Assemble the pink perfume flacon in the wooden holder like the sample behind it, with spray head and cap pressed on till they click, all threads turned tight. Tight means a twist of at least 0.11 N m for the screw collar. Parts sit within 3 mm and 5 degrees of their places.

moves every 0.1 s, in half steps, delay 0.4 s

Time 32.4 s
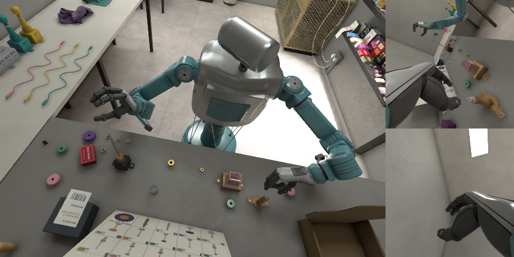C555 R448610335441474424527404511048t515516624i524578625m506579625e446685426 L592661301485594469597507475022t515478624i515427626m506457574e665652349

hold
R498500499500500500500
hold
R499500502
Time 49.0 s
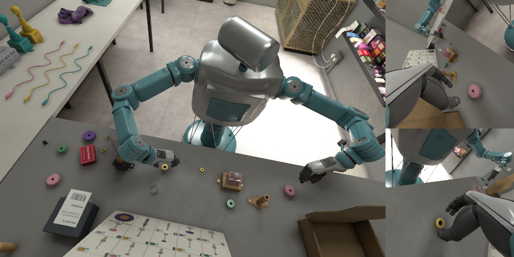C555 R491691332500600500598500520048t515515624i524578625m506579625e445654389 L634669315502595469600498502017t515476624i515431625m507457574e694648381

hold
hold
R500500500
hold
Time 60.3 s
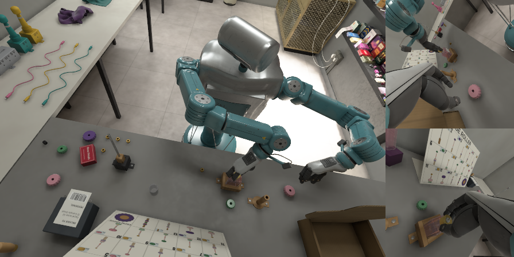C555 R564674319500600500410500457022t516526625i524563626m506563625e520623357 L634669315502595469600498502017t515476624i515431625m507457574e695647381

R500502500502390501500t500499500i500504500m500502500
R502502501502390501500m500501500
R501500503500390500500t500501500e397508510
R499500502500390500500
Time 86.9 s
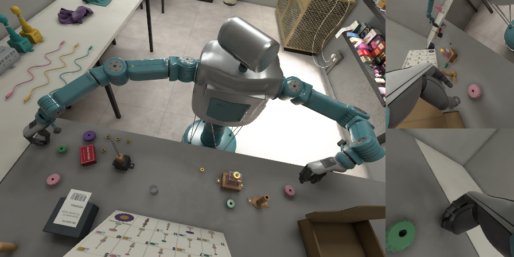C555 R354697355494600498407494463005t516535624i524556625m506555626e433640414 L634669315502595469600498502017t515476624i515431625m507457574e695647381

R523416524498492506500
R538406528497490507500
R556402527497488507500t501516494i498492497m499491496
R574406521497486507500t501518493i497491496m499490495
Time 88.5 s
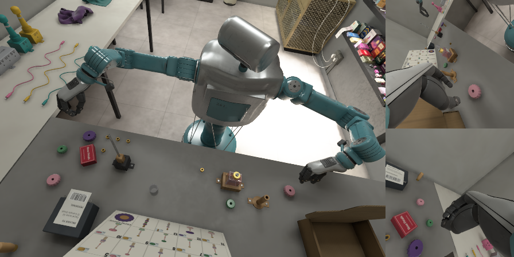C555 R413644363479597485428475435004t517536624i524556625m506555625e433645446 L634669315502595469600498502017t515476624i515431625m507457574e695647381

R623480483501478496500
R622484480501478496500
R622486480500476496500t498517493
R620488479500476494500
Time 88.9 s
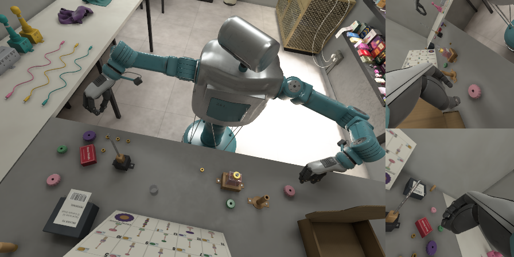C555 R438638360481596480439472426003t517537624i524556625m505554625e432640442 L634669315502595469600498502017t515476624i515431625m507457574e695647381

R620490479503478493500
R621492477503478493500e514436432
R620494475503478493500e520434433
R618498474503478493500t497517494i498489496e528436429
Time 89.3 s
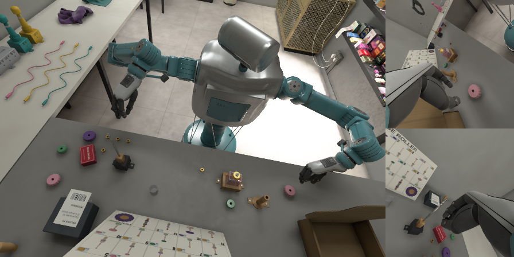C555 R460636356485596477449473418003t517537624i524556625m505554625e432631431 L634669315502595469600498502017t515476624i515431625m507457574e695647381

R618500474503478493500e537440424
R619502472505480493500e545440421
R618506470505480493500
R616510469506480496500
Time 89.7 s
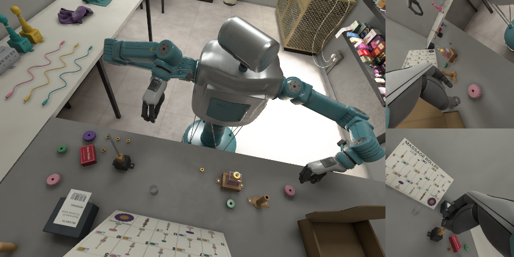C555 R489635351494597478463477410003t516537624i524555625m505554625e436617416 L634669315502595469600498503017t515476624i515431625m507457574e695647381

R614512468506480496500
R615516466505482498500e574466422
R614520464505482498500e584472426
R613526461506482500500e587482427
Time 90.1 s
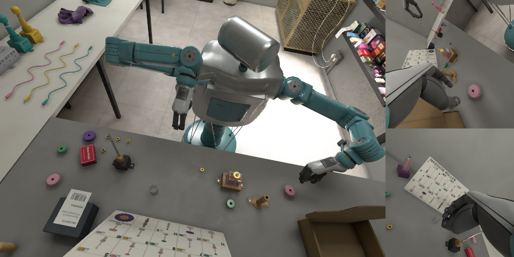C555 R514636345500598482476482405003t515536624i524554625m505555625e448606398 L634669315503595469600498503017t515476624i515431625m507457574e695647381

R611532458506484500500e587494429
R607540454506486500500e589502434
R601546452506486502500
R588556451504486501500
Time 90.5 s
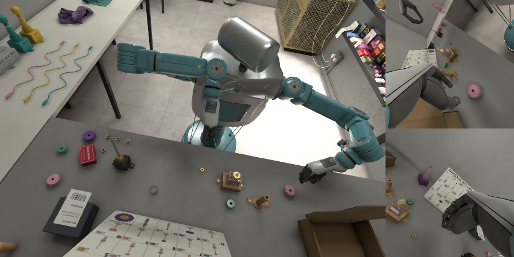C555 R535640338502599486486487402003t515536624i524553625m505555626e465600382 L634669315503595469600498503017t515476624i515431625m507457574e695648381

R572564449504488501500
R550566451504490501500
R530562458501492503500
R513552468501494503500
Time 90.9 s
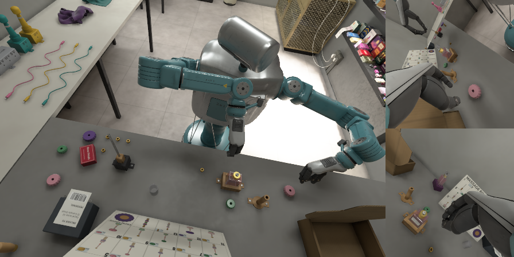C555 R556650329502600491497491400003t514536624i524553625m505555626e483602369 L634669315502595469600498503017t515476624i515431625m507457574e695647381

R502540479
R498526488
Rt502518493i498493497e498502499
hold
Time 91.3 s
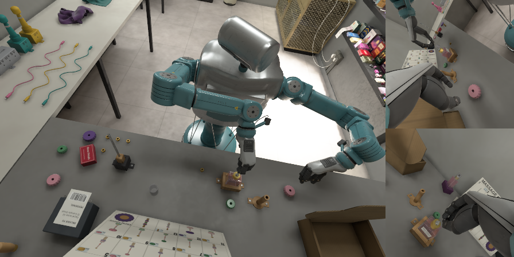C555 R564663320500600494503494400003t513536624i524553625m505556626e491610362 L634669315502595469600498502017t515476624i515431625m507457574e695647381

hold
hold
R500500500
Rt503517494i497493497m500487494
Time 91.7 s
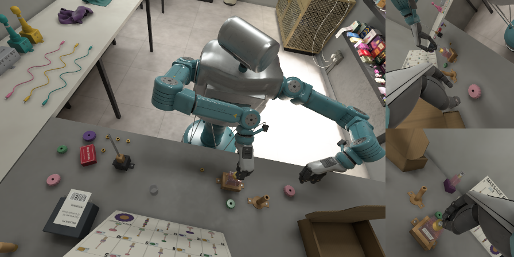C555 R564666319500600494503494400003t513537624i524552625m505556626e491611362 L634669315502595469600498502017t515476624i515431625m507457574e695648381

hold
hold
R501500503497500501500t503511496i499496498m501490495
R503502503493500501500t503512496
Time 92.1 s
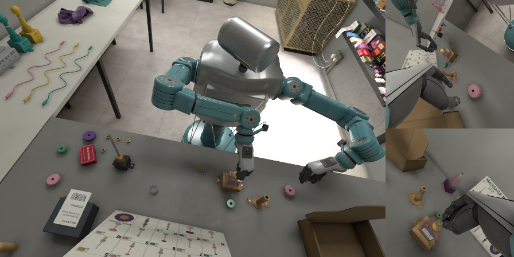C555 R564666319500600494503494400003t513537624i524553625m505557626e491611362 L634669315502595469600498502017t515476624i515431625m507457574e695648381

R503504503m500489494
R502506501i498494498m499491496
R500510500
R499512502
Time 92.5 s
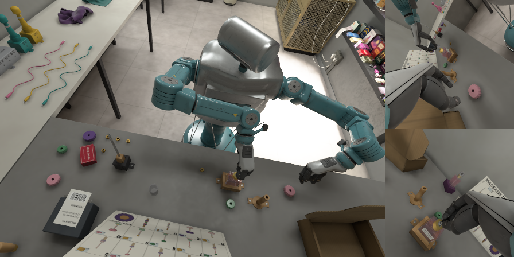C555 R564666320499600492503492400005t514535624i524554625m507556626e492611362 L634669315502595469600498502017t515476624i515431625m507457574e695648381

R499516502t501514495i498493497m499491495
R499520502t501516495i498492497m499490495
R499524502t501518494i498491497m499489495
R499524504t502519493i498491496
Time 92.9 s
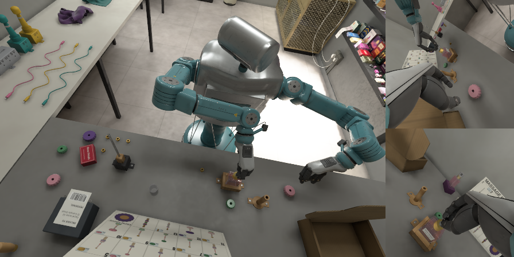C555 R564667320500600490503490401005t515536624i524555625m507556626e492612362 L634669315502595469600498502017t515476624i515431625m507457574e695648381

R499522504i498490496m499488494
R499524504
hold
Ri497492497m500490496
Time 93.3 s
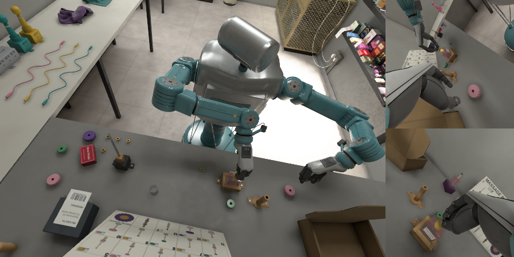C555 R564669320500599490503490401004t515536624i524555625m506556625e492613361 L634669315502595469600498502017t515476624i515431625m507457574e695648381

hold
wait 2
R500512500
R500504500
R501502498506500500500
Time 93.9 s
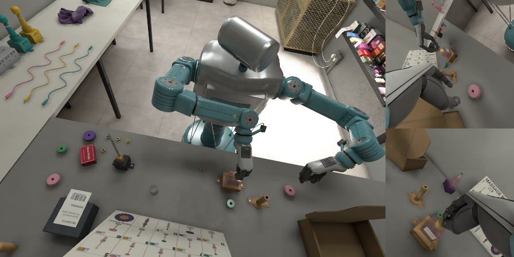C555 R564669320500599489503489401003t515537624i524555625m505555625e491613361 L634669315502595469600498502017t515476624i515431625m507457574e695648381

R499502497510500497500
R499504497510500496500
R499504497510500496500e496502500
hold
hold
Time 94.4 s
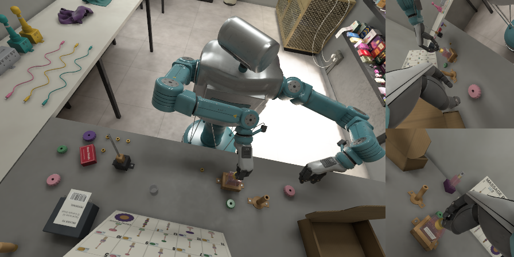C555 R564669320500600492503492400003t515537624i524555625m505556626e491613361 L634669315502595469600498502017t515476624i515431625m507457574e695648381

hold
hold
hold
hold
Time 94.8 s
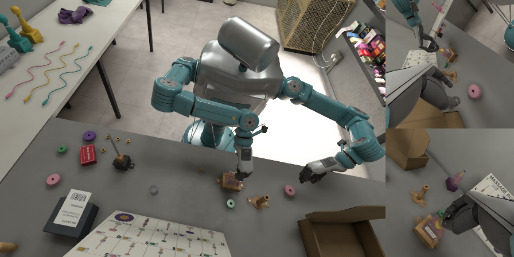C555 R564668320502600497503497400003t515537624i524556625m505555626e491613361 L634669315502595469600498502017t515476624i515431625m507457574e695647381

hold
R500502500t501509497i499495498m500495497
R500502500500502500500t499500500i500499500m500499500
Rt500499500i500501500m500501500
R500498500t500499500i500502500m500502500
R497480501t500499500i500503500m500502500
R489462500496496499500t500498500i499503500m500503500
R457460496486486499500t500491500i500509500m500510500
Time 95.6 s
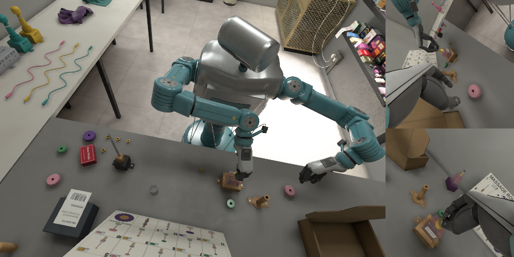C555 R564668320502600497502497400007t515535624i524557626m505557626e491613361 L634669315502595469600498502017t515476624i515431625m507457574e695647381

R419472491477476499500t500486500i500514499m501514499e399500537
R393492487471468501500t500482500i500517499m501517499e369516553
R384510488471460503500t500482500i500517500m501517500e361538567 Le497504497
R382522487475456509500t500488500m501512500e370552577
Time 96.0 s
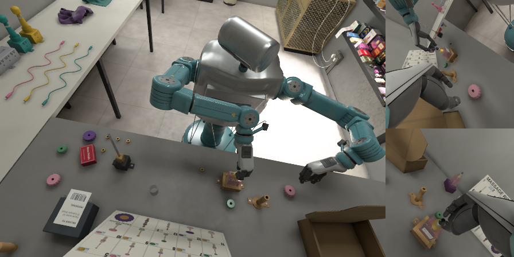C555 R561663319503600493506493400014t515532624i523561626m505561626e486611363 L634669315502595469600498502017t515476624i515431625m507457574e695647381

R382526487480454513500e388548587
R384532484488452519500e413534584 Le503494503
R386530483494452526500
R389526481500456528500
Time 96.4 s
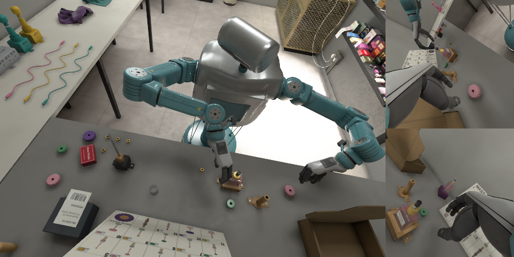C555 R538663316505596474533474409054t515512624i524581625m506581625e458618377 L634669315502595469600498502017t515476624i515431625m507457574e694648381

R391526482503458529500
R393526481505460530500
R399526483505464530500
R411522486503472525500
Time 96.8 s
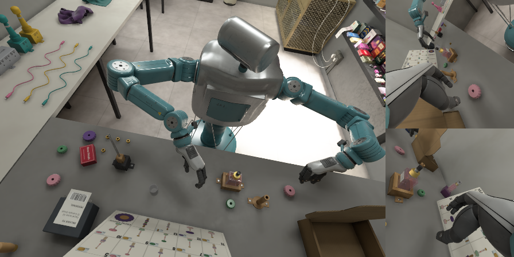C555 R513669312499595470565477427058t515510624i524583625m506584625e444623392 L634669315502595469600498502017t515476624i515431625m507457574e695647381

R426518490501478518500
R443512492501484513500
R457506494501490509500
R478504496
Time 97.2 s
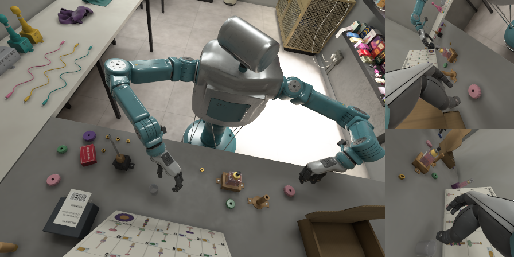C555 R490675308487595471585495447059t515510624i524583625m506584625e441627396 L634669315502595469600498502017t515476624i515431625m507457574e695647381

R492502499
R500500500499500502500
Re503490499
hold
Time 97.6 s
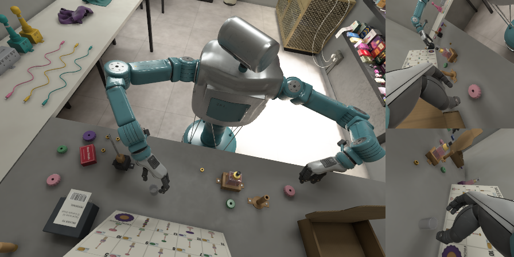C555 R482676307485594470588499453059t515510624i524583625m506584625e440629396 L634669315502595469600498502017t515476624i515431625m507457574e695647381

hold
hold
hold
hold
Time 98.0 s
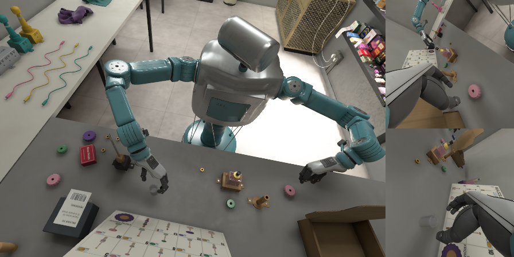C555 R482676307484594470588500453059t515510624i524583625m506584625e440628396 L634669315502595469600498502017t515476624i515431625m507457574e695647381

R500520500
R498542499
R498554499
R498552499
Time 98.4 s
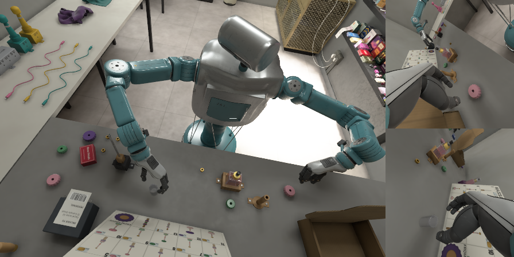C555 R482676307484594470588500453059t515510624i524583625m506584625e440628396 L634669315502595469600498502017t515476624i515431625m507457574e695647381

R500544500
R500532500
R500516500
hold
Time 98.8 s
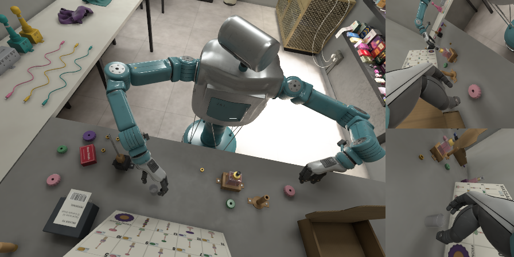C555 R482687307484594470588500453059t515510624i524583625m506584625e440632396 L634669315502595469600498502017t515476624i515431625m507457574e695647381

R500500500
hold
hold
hold
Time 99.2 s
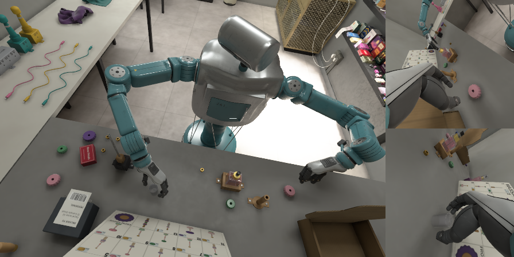C555 R482690307484594470588500453058t515510624i524583625m506583625e440634396 L634669315502595469600498502017t515476624i515431625m507457574e695647381

hold
Rt500506500i500495500m500495500
hold
Ri500495500m500495500
Rt500504500i500495500m500495500
Rt500504500i500495500m500495500
Rt500504500i500495500m500495500
Rt500504500i500495500m500495500
Rt500504500i500495500m500495500
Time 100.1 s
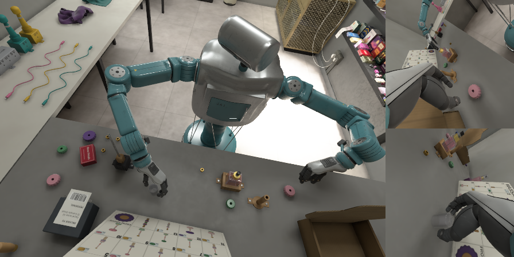C555 R482690307484594470588500453045t515516624i524576625m506577625e440634396 L634669315502595469600498502017t515476624i515431625m507457574e695647381

Rt500504500i500495500m500495500
Rt500504500i500495500m500495500
Rt500504500i500495500m500495500
Rt500499500i500500499m500495500
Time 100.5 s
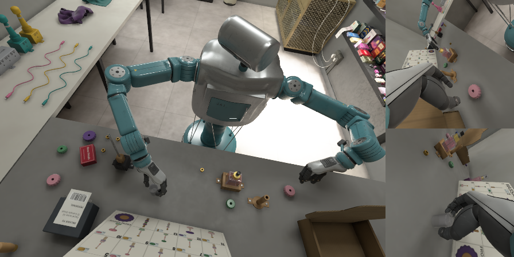C555 R482690307484594470588500453036t515520624i524571625m506571625e440634396 L634669315502595469600498502017t515476624i515431625m507457574e695647381

Rt500502500i500498500m500499500
Rt501513497i499494498m500496498
Rt502524494i498489497m500492496
Rt502522494
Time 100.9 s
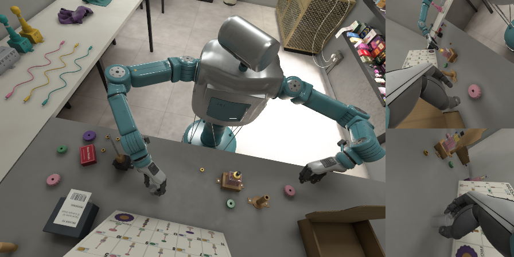C555 R482690307484594470588500453031t515521625i524567625m506566626e440634396 L634669315502595469600498502017t515476624i515431625m507457574e695647381

Ri499489497m500491496
Rt502521494i499488497
hold
Rm499491497
hold
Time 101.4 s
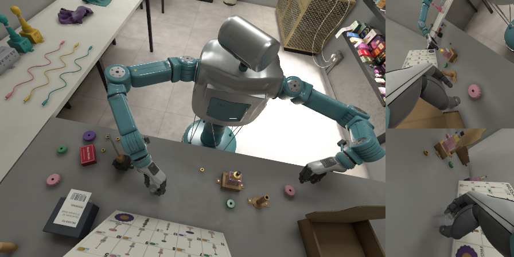C555 R482690307484594470588500453027t515524624i524567625m506565625e440634396 L634669315502595469600498502017t515476624i515431625m507457574e695647381

Rt502522494
Ri498487496m500490496
Rt503523493
Rt503524493m500489496
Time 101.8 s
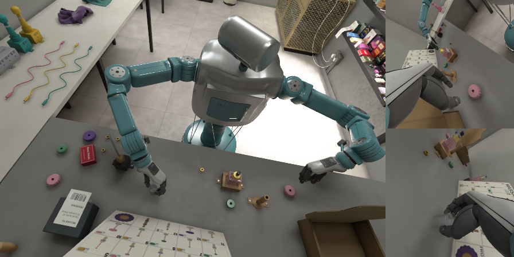C555 R482690307484594470588500453027t515524624i525566625m506566625e440634396 L634669315502595469600498502017t515476624i515431625m507457574e695647381

Ri497487496
Rt503525493
Rt503525492i497486496
R502490501500498500500t503526492
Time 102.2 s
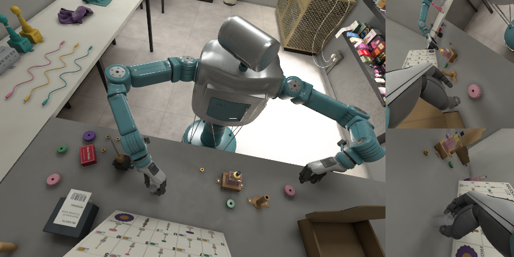C555 R482690307484594470588500453027t515524624i525566625m506565625e440634396 L634669315502595469600498502017t515476624i515431625m507457574e695647381

R502472501m499488495
R511446500502494501500t503527491i498485495e503478497
R525422503502486501500e508470490
R547412506504480500500t503528491i498484495e516462483
R566414512504476500500
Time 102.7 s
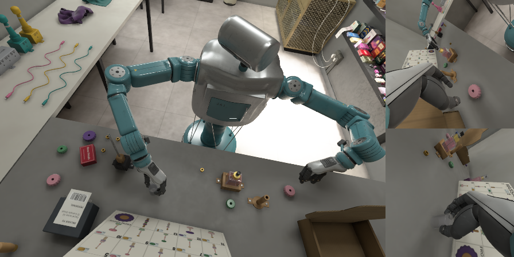C555 R482689307484594470588500453027t515524624i524566625m506565625e440633396 L634669315502595469600498502017t515476624i515431625m507457574e695647381

R583424514504472500500
R594438514504468500500
R600448514504466500500
R605456516503464499500e545472451
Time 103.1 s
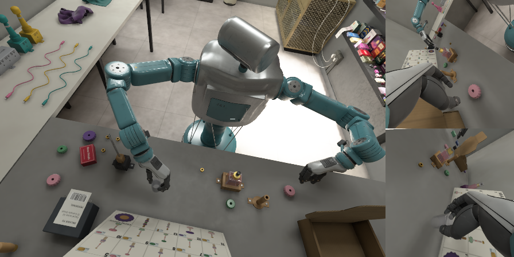C555 R489673308487595470593501463026t515525624i524566625m505565625e443626393 L634669315502595469600498502017t515476624i515431625m507457574e695647381

R608462515503464499500e550474451
R610468516503464499500e554478451
R610476516501466498500
R610478516499466497500
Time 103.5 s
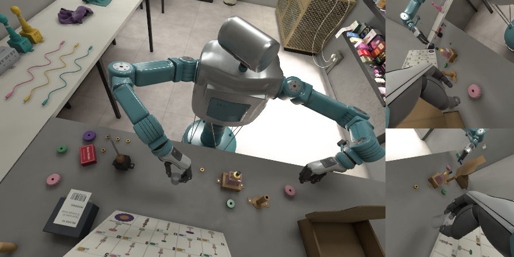C555 R509660311494595471599502486026t515525624i524566625m505565625e451620384 L634669315502595469600498502017t515476624i515431625m507457574e695647381

R611484519501468498500e566490453
R614492517501470498500e571488457
R608500515498474499500
R600510514498478499500
